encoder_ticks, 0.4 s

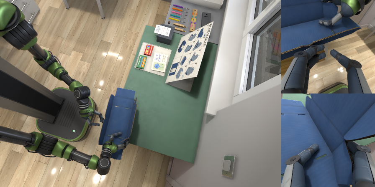R joints 3 24 67 53 -104 -7, 654 -62 788, 48 74 -47, 87 -34 35, 48, tips 0 -33 145, 12 32 146, -12 32 146. L joints -23 -15 117 46 -61 61, 470 -23 796, 73 -30 -62, -40 -92 -2, 12, tips 0 14 145, 12 -18 148, -12 -13 147. Torso joints 533. Base. Camera 738 -102 1995, -5 28 -96, 95 29 3
2085,2322,2808,2651,861,1966,48,0,-33,145,12,32,146,-12,32,146,1781,1874,3376,2577,1360,2746,12,0,14,145,12,-18,148,-12,-13,147,533,0,0,2048

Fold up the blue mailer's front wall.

2078,2315,2797,2627,882,1955,75,0,-61,145,12,32,146,-12,32,146,1791,1834,3384,2620,1389,2684,10,0,14,145,12,-13,147,-12,-14,147,532,0,0,2048
